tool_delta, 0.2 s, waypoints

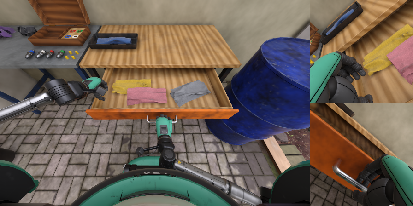R 25 540 216, 0 87 50, -2 -50 87, 11, tips 15 35 125, 21 61 125, 4 60 125, -13 58 123, -27 59 110. L -256 416 320, 1 99 15, 0 15 -99, 39, tips 15 -20 125, 21 -74 125, 4 -74 125, -13 -75 122, -28 -76 109. Base. Head 0 49. Camera 1256, 0 84 54, 100 0 0

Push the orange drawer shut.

R500500500500500500491t500505500i500495500m500495500r500500499l500496500 L500500500500500500501t500500500i500500500m500500500r500500500l500500500 B500500500
